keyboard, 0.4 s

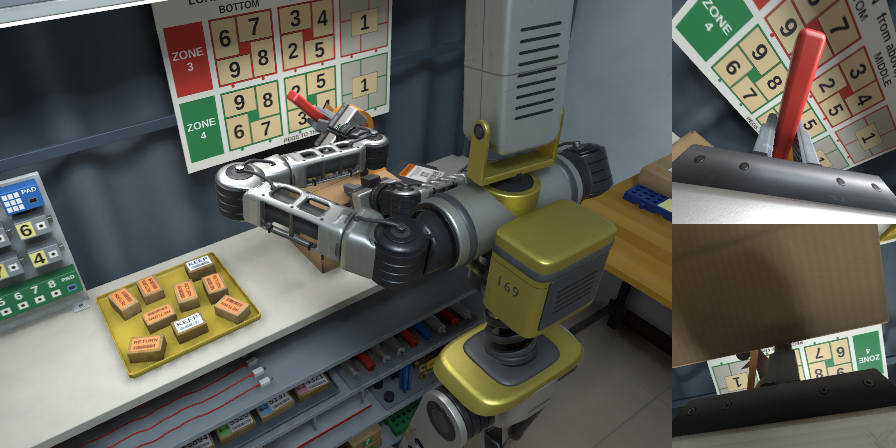R 11 689 1094, -55 29 78, -82 -1 -57, 0. L -60 521 1135, -57 0 82, 61 -67 43, 22. Base. Camera 890, -2 59 81, 100 3 0

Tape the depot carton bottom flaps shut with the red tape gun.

L> a65 f15 s45 i4 l5 x22
